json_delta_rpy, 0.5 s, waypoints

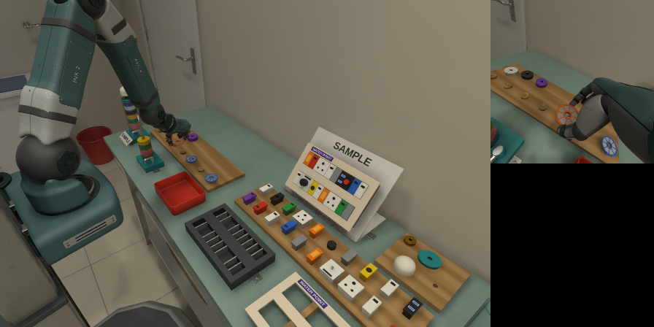R 492 206 141, 4 39 -92, 100 -9 0, 29, tips 15 16 124, 15 76 125, 6 45 64. Base. Camera -14 -659 718, 58 58 -58, 70 -71 -1

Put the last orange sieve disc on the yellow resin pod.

{"arm": {"position": {"x": -54.3, "y": 121.6, "z": 104.7}, "rotation": {"roll": 0.0, "pitch": 0.2, "yaw": 15.4}, "grip": 0.14, "thumb": {"thumb_x": 0.7, "thumb_y": 6.7, "thumb_z": -0.7}, "index": {"index_x": 0.6, "index_y": -6.6, "index_z": -0.8}, "middle": {"middle_x": 0.0, "middle_y": 0.0, "middle_z": -0.1}}}
